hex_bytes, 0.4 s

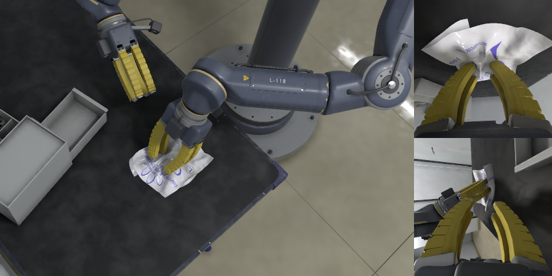R -16 1030 617, 44 42 -79, -21 91 37, 41. L 40 1097 490, -31 90 -31, 71 0 -70, 28. Camera 1115, 11 89 45, 99 -12 0

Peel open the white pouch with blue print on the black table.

800800800800800800A317FE8048027F4804807D28
